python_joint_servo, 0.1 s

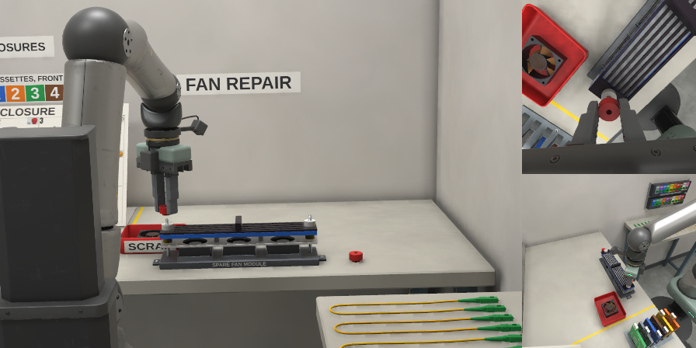R joints 27 8 18 106 -3 67 -144, 464 -84 114, 0 0 -100, -70 -71 0, 24. Torso joints 343. Camera -1164 -250 501, 98 -1 -20, -2 -100 -2
arm.servo_j([0.478, 0.139, 0.312, 1.846, -0.051, 1.166, -2.509])
arm.gripper.move(0.024)
torso.move(0.343)

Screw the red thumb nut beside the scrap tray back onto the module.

arm.servo_j([0.477, 0.142, 0.312, 1.852, -0.052, 1.157, -2.508])
arm.gripper.move(0.014)
